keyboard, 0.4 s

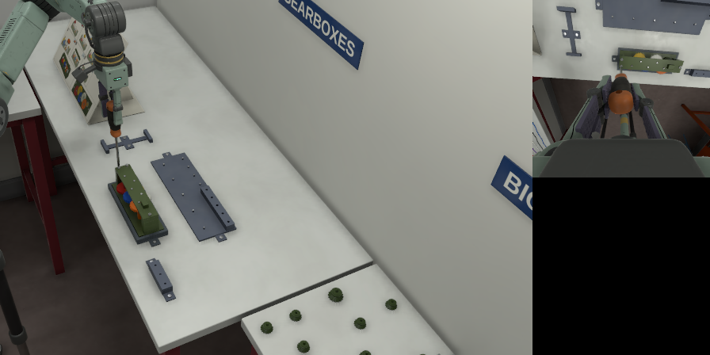R -288 873 1190, 0 100 0, 55 0 -84, 31. Base. Camera 1921, 6 66 75, 100 -9 0

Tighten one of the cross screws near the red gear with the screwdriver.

> f4 q33 x29
